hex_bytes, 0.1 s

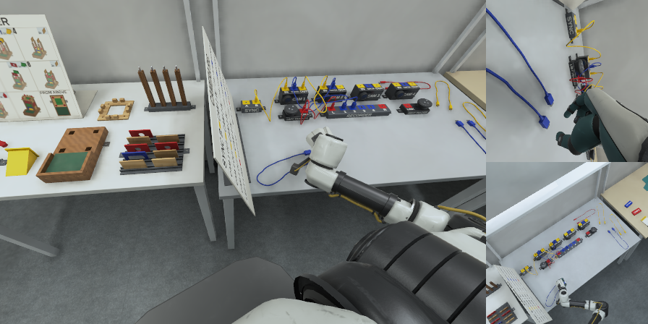R 292 561 478, 58 79 20, -32 0 95, 17, tips 15 25 124, 15 69 126, 6 44 74, -10 41 66, -22 39 59. Base. Head -29 50. Camera 1403, 2 80 60, 100 -3 0

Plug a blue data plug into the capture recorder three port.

82F80082E7F375D7FAD2A800800800800800800800800800800800800800800800800800800800800
